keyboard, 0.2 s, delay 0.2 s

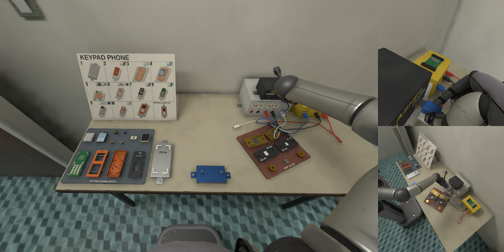R 413 444 482, 5 87 49, 100 -5 -2, 3, tips 12 28 104, 13 49 105, 6 38 53, -8 36 48. Base. Camera 587, 0 79 61, 100 0 0

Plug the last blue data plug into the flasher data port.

> x2 ring 0 0 -1
